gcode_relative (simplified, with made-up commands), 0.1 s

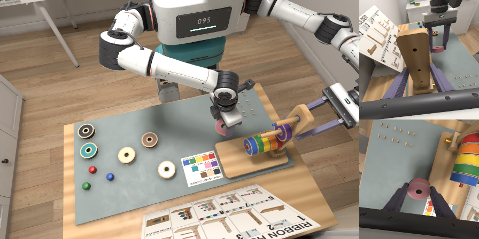R 476 -5 101, 0 17 -99, 99 12 2, 61. L 578 175 196, 0 -82 -57, -100 0 0, 60. Base. Camera 779 -252 799, -47 12 -88, 25 97 -1

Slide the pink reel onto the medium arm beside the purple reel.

T1 G91 G1 X10.6 Y0.5 Z8.2 A6.3 B0.7 C-0.6 S51.4
T2 G91 G1 X0.0 Y0.0 Z0.0 A0.0 B0.0 C0.0 S49.8
